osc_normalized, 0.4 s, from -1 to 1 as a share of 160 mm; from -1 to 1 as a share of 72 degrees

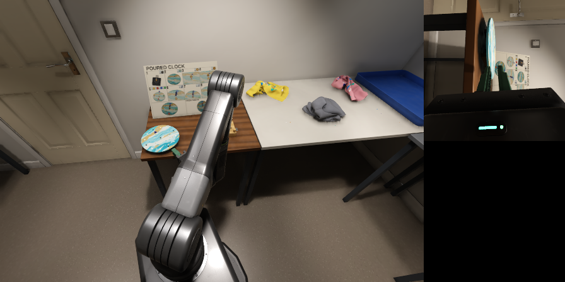R 479 -100 46, 96 25 -10, 8 8 99, 13. Base. Camera -96 -35 714, 62 -28 -73, -41 -91 0

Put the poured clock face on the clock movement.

[0.044, 0.021, -0.101, 0.053, -0.046, -0.003, 0.76, 0.000, 0.000, 0.000]
